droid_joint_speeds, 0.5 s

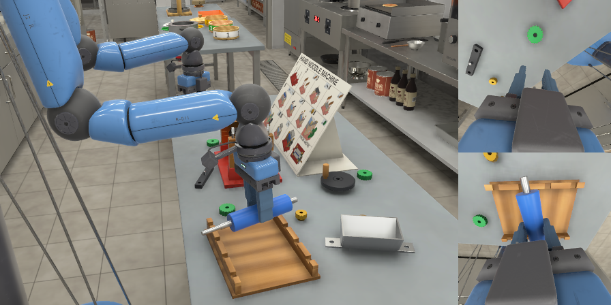R joints 25 4 95 1 -95 -27, 443 -380 104, 7 -2 -100, 5 -100 2, 36. L joints 2 13 83 0 -96 -70, 517 233 103, 0 0 -100, -93 -38 0, 36. Torso joints 831. Base. Camera 103 -1089 600, 33 84 -42, 92 -38 -4

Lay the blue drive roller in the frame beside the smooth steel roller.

[-0.67, -0.18, 0.44, -0.10, 0.20, -0.35, 0.72, 0.00, 0.00, 0.00, 0.00, 0.00, 0.00, 0.61, 0.000, 0.000, 0.000, 0.000]
